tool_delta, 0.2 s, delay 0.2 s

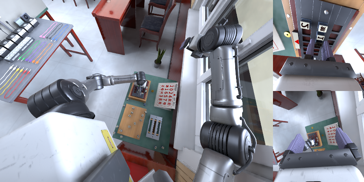R 286 357 372, 5 82 57, 91 19 -36, 94. L 32 774 349, 0 100 0, -96 0 27, 24. Base. Head 57 68. Camera 874, 0 93 37, 100 0 0

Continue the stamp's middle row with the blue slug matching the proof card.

R500500500 L537500472500500534502 B500500500
